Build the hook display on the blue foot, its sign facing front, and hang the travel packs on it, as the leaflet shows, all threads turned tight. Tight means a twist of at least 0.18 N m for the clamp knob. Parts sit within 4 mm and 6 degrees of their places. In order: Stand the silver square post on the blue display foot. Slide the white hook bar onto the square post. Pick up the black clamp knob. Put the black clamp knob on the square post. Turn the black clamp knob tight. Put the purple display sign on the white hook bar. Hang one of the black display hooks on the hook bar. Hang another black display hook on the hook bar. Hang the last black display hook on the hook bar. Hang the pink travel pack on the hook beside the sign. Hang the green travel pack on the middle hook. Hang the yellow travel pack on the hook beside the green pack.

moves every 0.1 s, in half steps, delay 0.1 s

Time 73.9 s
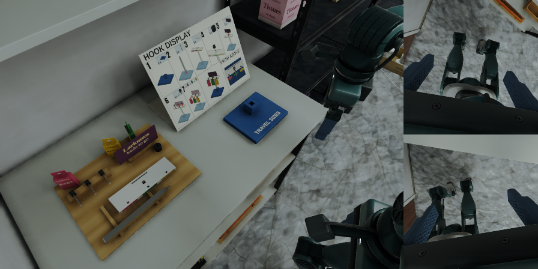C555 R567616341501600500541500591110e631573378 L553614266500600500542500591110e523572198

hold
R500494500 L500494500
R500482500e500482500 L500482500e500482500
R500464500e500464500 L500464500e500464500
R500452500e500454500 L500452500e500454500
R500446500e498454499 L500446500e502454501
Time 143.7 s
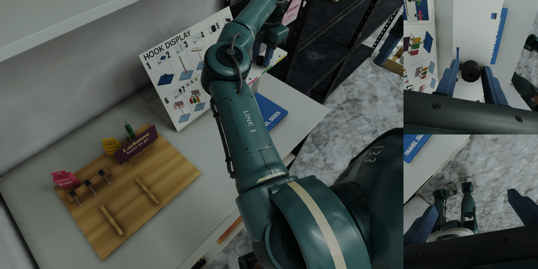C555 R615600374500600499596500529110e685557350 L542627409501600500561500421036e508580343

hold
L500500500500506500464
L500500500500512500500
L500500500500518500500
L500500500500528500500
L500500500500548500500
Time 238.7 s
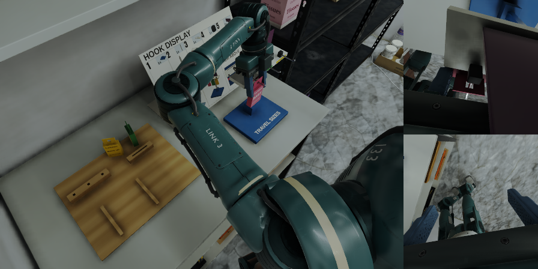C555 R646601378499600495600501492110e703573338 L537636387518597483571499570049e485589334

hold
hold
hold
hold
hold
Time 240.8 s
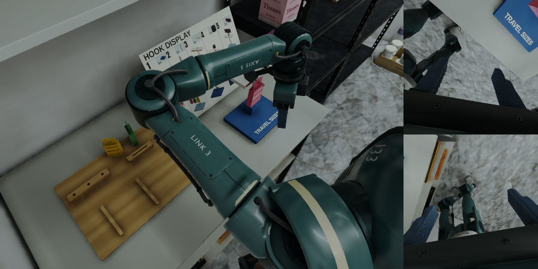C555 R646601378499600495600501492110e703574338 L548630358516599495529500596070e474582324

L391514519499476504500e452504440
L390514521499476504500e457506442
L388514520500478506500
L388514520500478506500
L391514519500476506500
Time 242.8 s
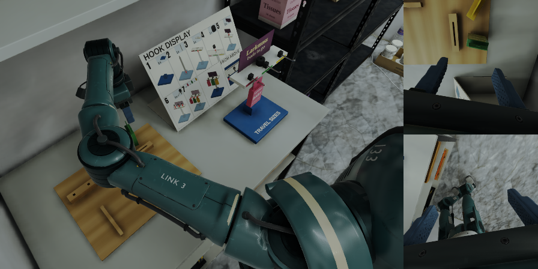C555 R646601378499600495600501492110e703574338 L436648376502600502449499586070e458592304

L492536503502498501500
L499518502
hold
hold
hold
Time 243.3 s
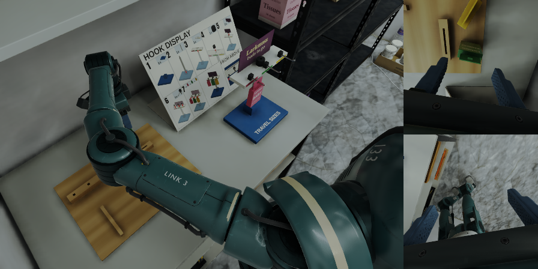C555 R646601378499600495600501492110e703574338 L433656377500600502446498584070e459596306

L502516501
L503534500498502499500
L503550500
L502554501
L502556501
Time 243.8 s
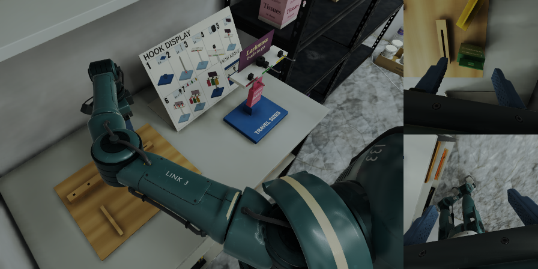C555 R646601378499600495600501492110e703574338 L433664377501600502447499585070e460598306

L502556501
L502548501
L502536501
L500520500
hold
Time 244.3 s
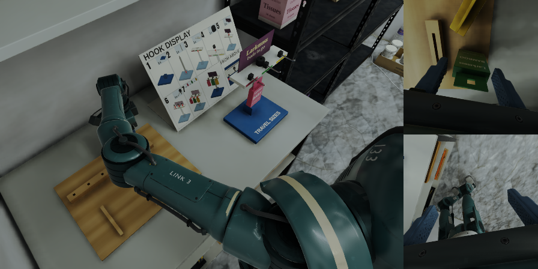C555 R646601378499600495600501492110e703574338 L434676377501600501447499585070e461604309

hold
hold
L500500500500500500497
hold
L500500500500500500497
hold
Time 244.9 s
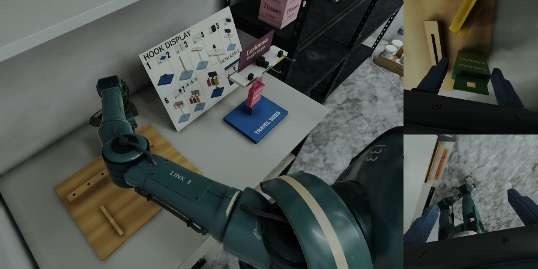C555 R646601378499600495600501492110e703574338 L433676377501600502447499585064e462605309

L500500500500500500497
hold
L500500500500500500497
hold
L500500500500500500497
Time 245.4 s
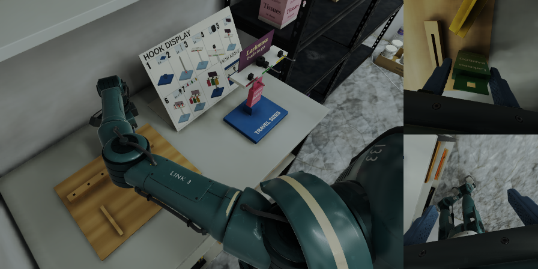C555 R646601378499600495600501492110e703574338 L433676377501600502447499585058e462605309

hold
L500500500500500500497
hold
L500500500500500500497
hold
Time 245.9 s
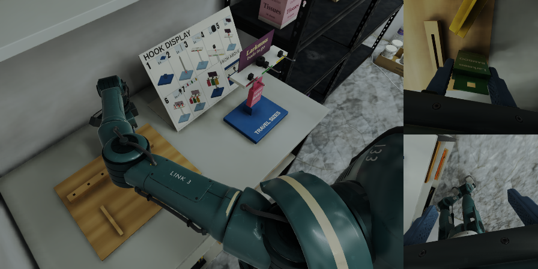C555 R646601378499600495600501492110e703574338 L433676377501600502447499585050e462605309

L500500500500500500497
hold
L500488500500500500497
L501468498500502500500
L512446489500506500500e481466476
L528436474500512500500e471456451
L544432456500518500497
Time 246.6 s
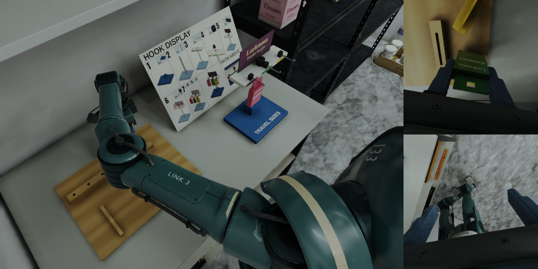C555 R646601378499600495600501492110e703574338 L434670377501600502449499586049e460602306

L555434442498524499500
L562436437498528499500
L568434437500530497500
L571436439500532497500
L575438446498532499500
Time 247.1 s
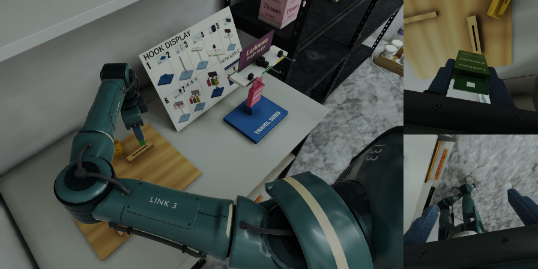C555 R646601378499600495600501492110e703573338 L448653363501600502468499595049e452593287

L583442456498532499500
L591448465498534499500
L597454476498534499500
L603460488498534499500
L607466502498534499500
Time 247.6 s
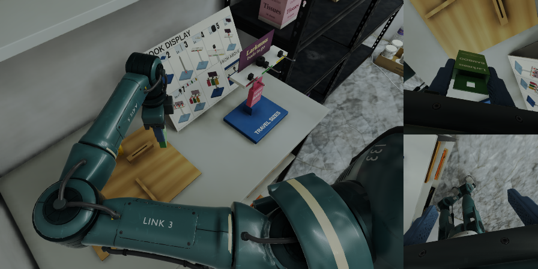C555 R646601378499600495600501492110e703573338 L470639352501600501497499600049e451590279

L609474512498532499500e513478556
L609480520500530500500e519474569
L607484526500530500500
L606486530500530500500
L604488532500530500500
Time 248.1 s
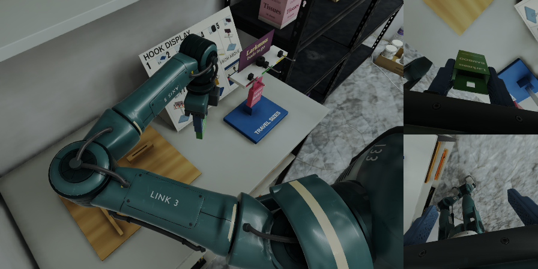C555 R646601378499600495600501492110e703573338 L498632355501600501526499597049e455585294

L607488532500530497500
L607488532500528497500e553480583
L607488532501528498500e560480581
L607488532502528501500e568482580
L603488531500528500500e574484574
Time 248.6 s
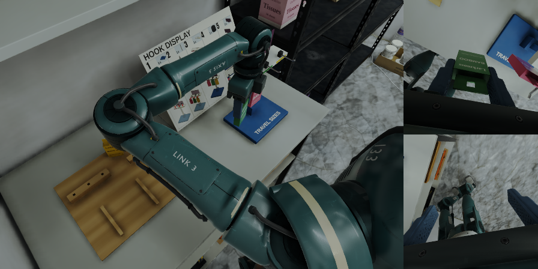C555 R646601378499600495600501492110e703573338 L526629363501600500550499587049e467580316

L599488532500528500500
L576490534501524498500
L548492539501520498500
L516496543501512498500
L489498541500506500500
